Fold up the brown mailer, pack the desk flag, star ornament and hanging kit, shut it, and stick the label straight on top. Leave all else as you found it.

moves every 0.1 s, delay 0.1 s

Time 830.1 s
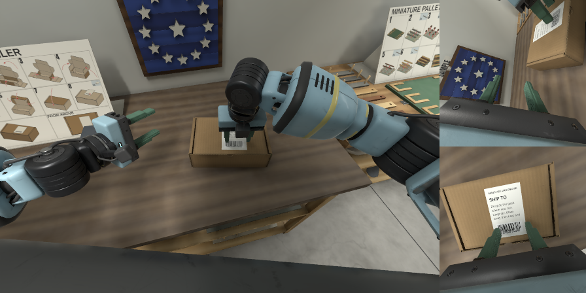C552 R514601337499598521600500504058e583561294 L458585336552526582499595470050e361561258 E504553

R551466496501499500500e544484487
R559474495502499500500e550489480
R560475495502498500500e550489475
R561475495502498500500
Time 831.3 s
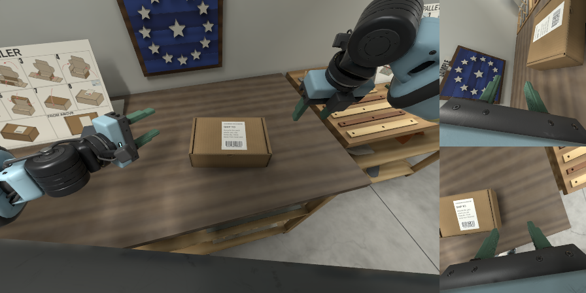C552 R554578334498597526600500507060e616550278 L458585336551526582499595470050e361561258 E504553

hold
hold
R500500501
hold
R500500500
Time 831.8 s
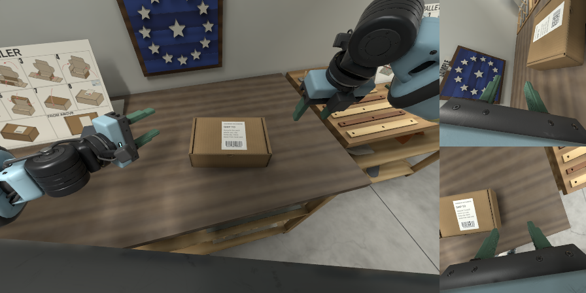C552 R555578334498597526600500507060e616550278 L458585336552526582499595470050e361561258 E504553

hold
hold
hold
hold
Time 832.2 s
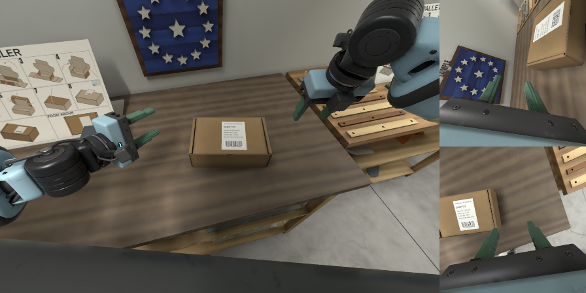C552 R555578334498597526600500507060e616550278 L458585336552526582499595470050e361561258 E504553

hold
hold
hold
hold
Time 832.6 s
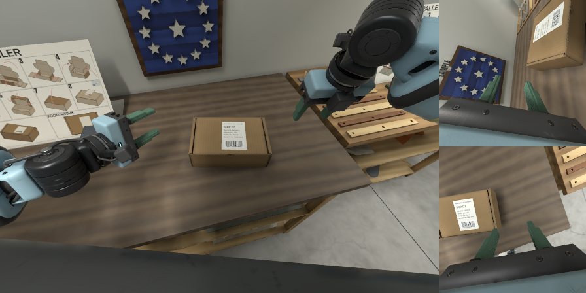C552 R555578334498597526600500507060e616550278 L458585336552526582499595470050e361561258 E504553

done
